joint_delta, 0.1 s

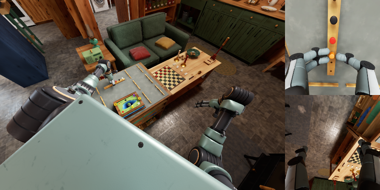R joints 22 -8 98 -8 -111 -91, 544 -195 176, 15 0 -99, 0 100 0, 126, tips 0 -75 146, 12 74 147, -12 74 147. L joints 19 41 52 39 -80 42, 451 593 28, 0 0 -100, -41 -91 0, 13, tips 0 16 129, 12 -15 131, -12 -15 130. Torso joints 780. Base. Head 32 58. Camera 112 38 757, 45 28 -85, 53 -85 0

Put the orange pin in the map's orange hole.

Rt500500500i500500500m500500500 L499499498500503499501t500499500i500500500m500501500 B500500500
